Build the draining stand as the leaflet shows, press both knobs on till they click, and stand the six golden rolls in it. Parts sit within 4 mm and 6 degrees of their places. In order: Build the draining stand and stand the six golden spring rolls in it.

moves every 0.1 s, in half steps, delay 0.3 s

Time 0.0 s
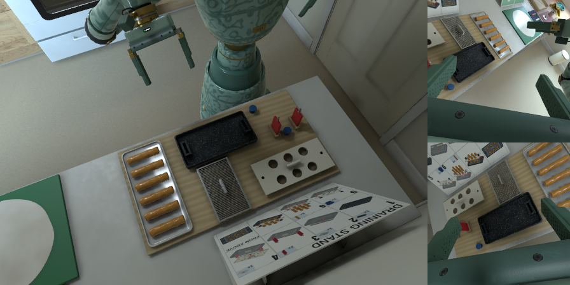C563 R470645371535573442406529481110e411657430 L541625413441550437420461545110e633636460

hold
B500499500
B499496501
B498491503
R497500500 B497486505
R497500500 L497500500 B496482506
B496478507
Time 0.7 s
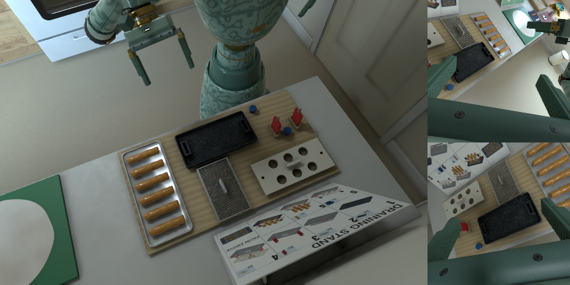C563 R470645371535573442406529480110e410657430 L540625413441549437420461545110e632636459

B495474509
B494469510
B493466511
B493462512
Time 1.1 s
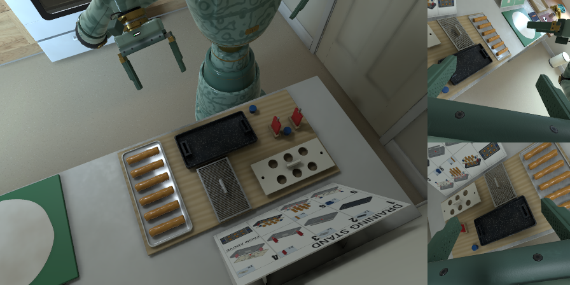C563 R464645368536573442407529479110e404657426 L534625411442549435419461544110e626636459

B492459513
B492457514
B491455515
B491453516
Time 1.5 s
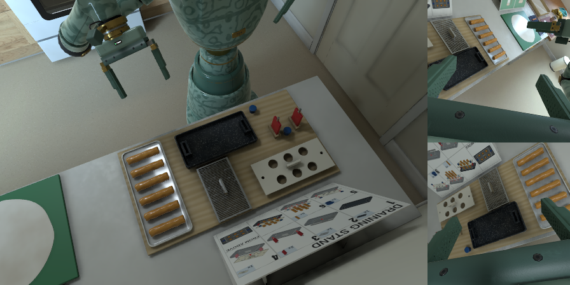C563 R454645361538573443407529476110e393657418 L522625407444549434417461541110e614636458

B491451516
B490450516
B490449516
B490449516
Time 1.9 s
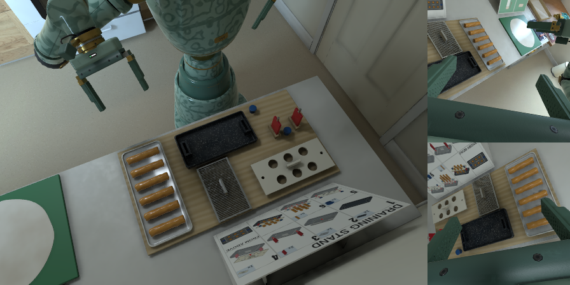C563 R442645353540573445409529471110e379657407 L508625402447550431416461537110e597636457

B491449517
B491450517
B491452516
B490453515
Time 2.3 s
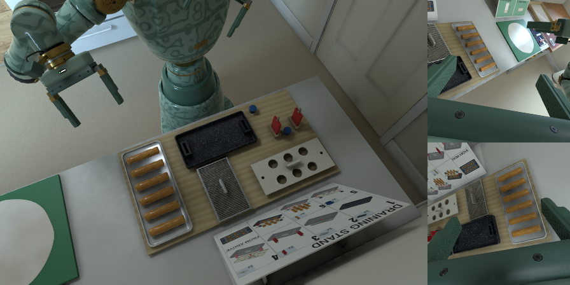C563 R428645343543573447410529467110e363657393 L492625394450550429414461533110e579636454

L500498503 B491455514
B492457514
B492460513
B492463512
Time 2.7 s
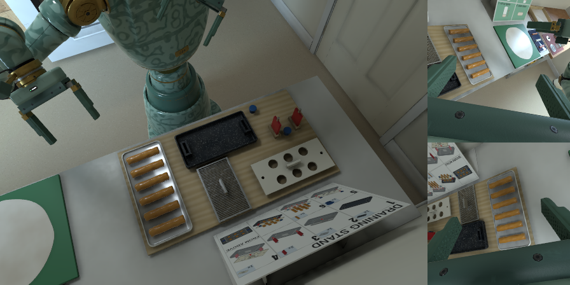C563 R417645332545574449412529463110e348657380 L478625387454550426412461529110e561636451

B493466511
B494469510
B495473509
B496478507
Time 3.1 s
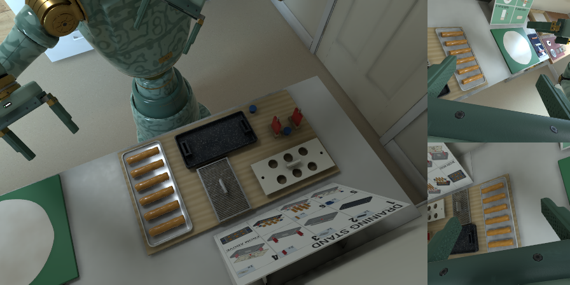C563 R407645324547573451413529460110e337657368 L466625381457550425411461526110e547636447

B497483506
B497487504
B498491503
hold
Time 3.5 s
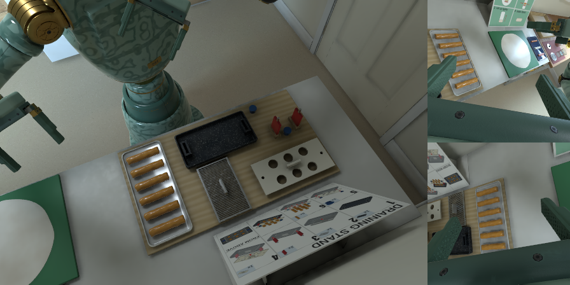C563 R401645318548573452414529458110e329657360 L458625376458550424411461524110e537636444

hold
hold
hold
hold
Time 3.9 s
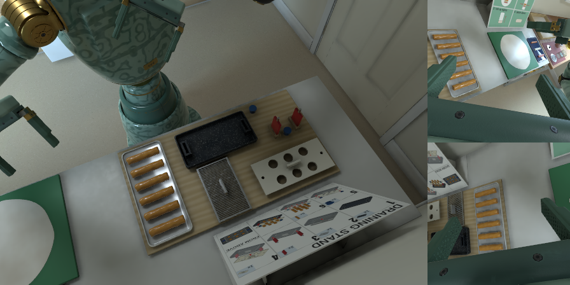C563 R399645316549573453414529457110e327657357 L456625375459550423411461523110e534636443

hold
hold
hold
R500500500
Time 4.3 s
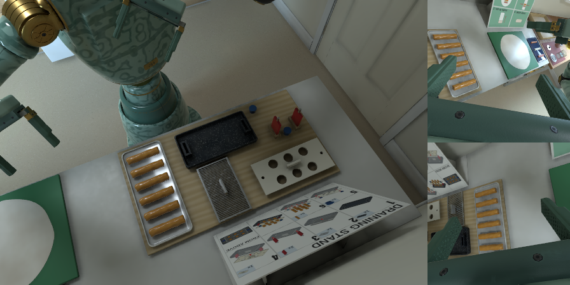C563 R399645316549573453414529457110e327657357 L456625375459550423411461523110e534636444

R502506496503502497500
R505512490507504496500
R509522486510506493500e516518497
R512530481513508494500e520528495
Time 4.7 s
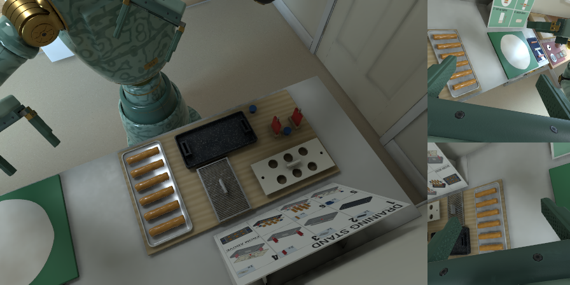C563 R400645316549573453414529457110e327657357 L457625375459550423411461523110e534636444

R520540477516508491500e526532496
R527550476520510490500e530534494
R537560475523510490500e539540492
R548568475525510491500e547542490
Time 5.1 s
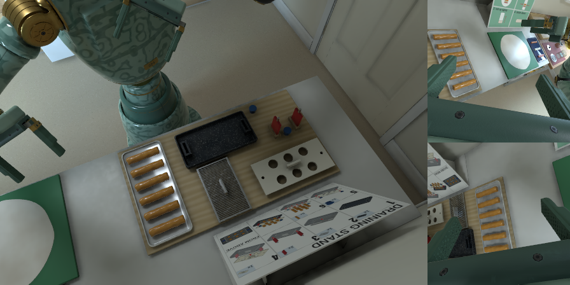C563 R402650312550575457414536464110e329661357 L457625375459550423411461523110e534636444

R562574479526508493500e556542487
R577580487527508494500e564542485
R589584495527506497500e573540482
R603584504524502500500e582538483
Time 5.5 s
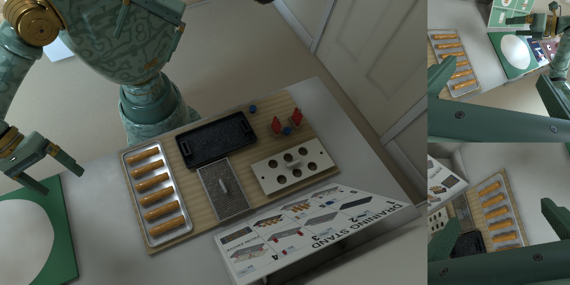C563 R411664307552579467415547477110e337669355 L457625375459550423411461523110e534636444

R618582514521500505500
R626578526517498509500
R630570536511494512500
R631562543506492513500e600508485
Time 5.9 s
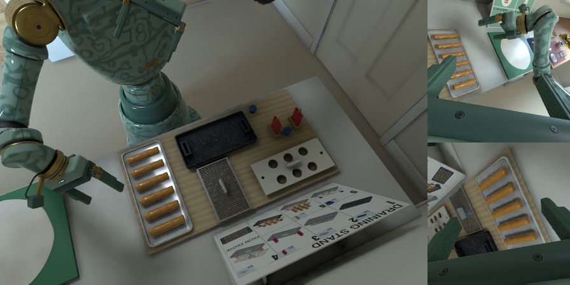C563 R431681307552584481414550488110e352677351 L457625375459550423411461523110e534636443

R628554549499490517500e597494485
R621546550492490518500e596486486
R611536551486488518500e594482491
R600528547481488517500e590476492
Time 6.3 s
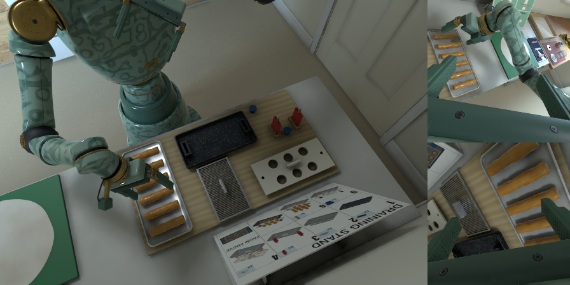C563 R462697316542590490409540486110e378679346 L457625375459550423411461523110e534636444

R589520538475488517500e584470494
R576512531471490516500e578468497
R565506524470490514500e569466499
R556500517471492513500e561466502
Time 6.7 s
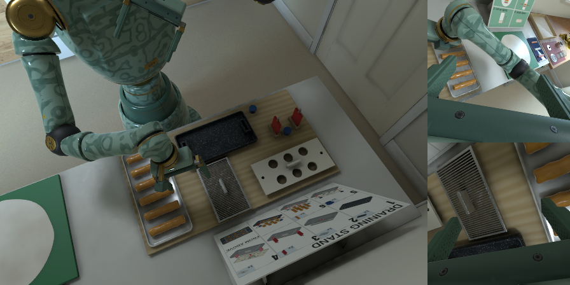C563 R481703325531593483407527476110e393676345 L457625375459550423411461523110e534636444

R546496509471492510500e551468503
R538492506474494507500e542472502
R530490503477494505500e532476503
R521490500481496503500e524480503
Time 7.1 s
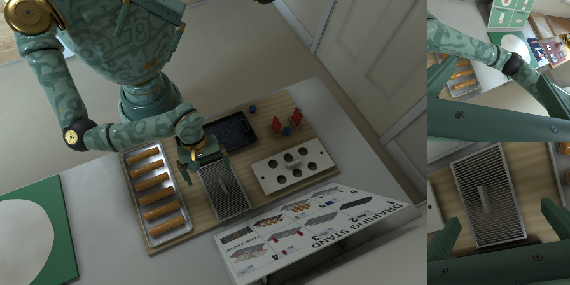C563 R494705329523591464407510466110e408669344 L457625375459550423411461523110e534636444

R514492501489498502500e515486502
R506498500493498501500e508494500
R503498500
R500498500500500500500
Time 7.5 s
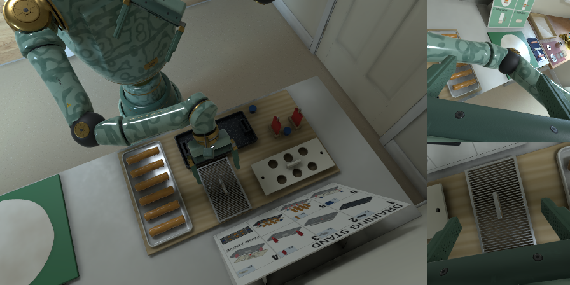C563 R500703329521584451408501461110e416663345 L457625375459550423411461523110e534636444

hold
hold
hold
hold
